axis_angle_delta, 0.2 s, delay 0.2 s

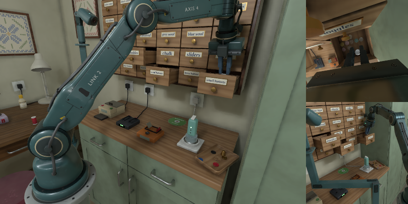R 590 138 356, 30 21 -93, 62 -79 3, 16. Camera 158 -393 443, 24 91 -34, 97 -25 2

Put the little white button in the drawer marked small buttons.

position: 0.3 0.5 -5.3; rotation: -0.01 0.67 0.74 3.8; gripper: 1.2
